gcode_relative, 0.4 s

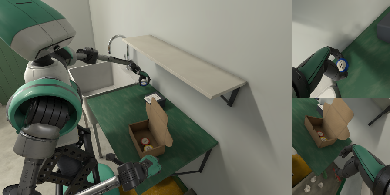R 308 -354 154, 12 7 -99, 85 51 14, 47, tips 15 16 124, 24 78 125, 7 78 125, -10 40 66, -21 39 59. L 622 447 52, 1 1 -100, -100 0 -1, 49, tips 15 -14 125, 24 -77 126, 6 -79 125, -10 -43 56, -22 -42 51. Base. Camera 136 -680 807, 33 73 -59, 92 -38 5

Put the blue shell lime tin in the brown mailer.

T1 G91 G1 X0.0 Y0.0 Z0.0 A0.0 B0.0 C0.0 S46.9
T2 G91 G1 X-80.7 Y-20.0 Z30.6 A-0.3 B-2.7 C-12.9 S34.0
